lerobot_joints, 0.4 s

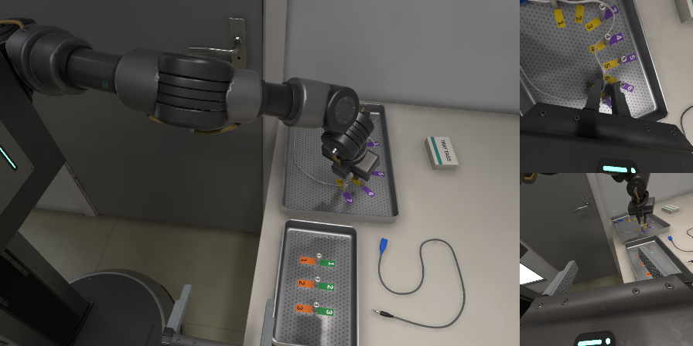R joints 64 34 -51 97 -55 27 -116, 534 -41 203, -9 96 -28, 99 8 -6, 110. L joints 103 -17 130 67 35 27 90, 697 366 49, 17 35 -92, 90 -44 0, 18. Torso joints 707. Camera 630 -228 773, -15 59 -79, 97 24 0
{"right_j1.pos": 64.5, "right_j2.pos": 34.5, "right_j3.pos": -51.2, "right_j4.pos": 97.4, "right_j5.pos": -55.1, "right_j6.pos": 26.8, "right_j7.pos": -116.3, "right_grip.pos": 100, "left_j1.pos": 103.1, "left_j2.pos": -16.9, "left_j3.pos": 130.3, "left_j4.pos": 67.2, "left_j5.pos": 35.0, "left_j6.pos": 27.5, "left_j7.pos": 90.2, "left_grip.pos": 16, "t1.pos": 706.8}

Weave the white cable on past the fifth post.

{"right_j1.pos": 64.4, "right_j2.pos": 34.5, "right_j3.pos": -51.2, "right_j4.pos": 97.4, "right_j5.pos": -55.1, "right_j6.pos": 26.9, "right_j7.pos": -116.4, "right_grip.pos": 100, "left_j1.pos": 100.0, "left_j2.pos": -17.8, "left_j3.pos": 129.9, "left_j4.pos": 66.2, "left_j5.pos": 31.7, "left_j6.pos": 26.9, "left_j7.pos": 92.6, "left_grip.pos": 16, "t1.pos": 706.8}
